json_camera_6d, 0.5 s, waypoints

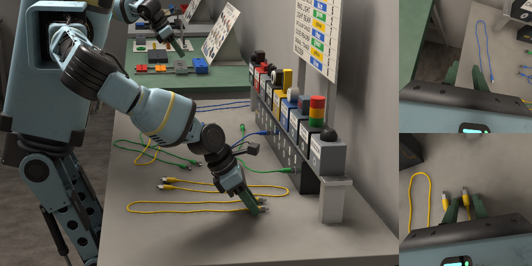R 132 177 1395, 56 78 27, 1 32 -95, 33. L -72 -310 2227, 56 76 33, 10 33 -94, 33. Base. Camera 649, 0 -94 -33
{"right": {"position": [0.132, 0.177, 1.395], "rotation": [0.825, -0.538, -0.173, 0.013, 0.324, -0.946], "gripper": 0.033}, "left": {"position": [-0.072, -0.310, 2.227], "rotation": [0.821, -0.561, -0.107, 0.104, 0.332, -0.937], "gripper": 0.033}, "base": [0.000, 0.000, 0.000]}

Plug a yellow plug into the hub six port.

{"right": {"position": [0.132, 0.178, 1.395], "rotation": [0.827, -0.536, -0.169, 0.012, 0.317, -0.948], "gripper": 0.000}, "left": {"position": [-0.072, -0.310, 2.227], "rotation": [0.821, -0.561, -0.107, 0.104, 0.332, -0.937], "gripper": 0.033}, "base": [0.000, 0.000, 0.000]}
